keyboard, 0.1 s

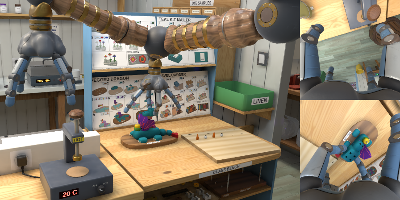R 31 449 1491, 0 100 -1, -36 1 93, 38, tips 0 -28 179, 137 0 164, 0 30 179, -138 0 164. L -300 233 910, 0 100 0, 54 0 84, 195, tips 0 110 179, 110 0 179, 0 -110 179, -110 0 179. Base. Camera 1490, 1 26 97, 100 -4 0

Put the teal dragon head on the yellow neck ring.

R> a19 f4 w3 q2 x15
